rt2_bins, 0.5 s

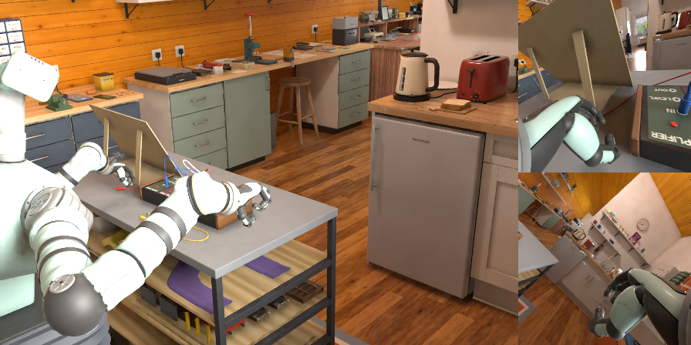R 390 -460 251, 50 0 -87, 87 0 50, 12, tips 14 22 90, 14 56 91, 6 37 62. L 565 359 50, 40 -36 -84, -68 -73 -1, 11, tips 14 -23 90, 15 -56 91, 5 -36 62. Base. Camera -338 -1235 748, 64 68 -35, 72 -69 -4

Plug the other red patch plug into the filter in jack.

0 128 128 128 128 128 128 215 128 128 128 128 128 128 128 128 128 128 145 137 150 153 129 218 128 128 128 128 128 128 128 128 128 128 128 128
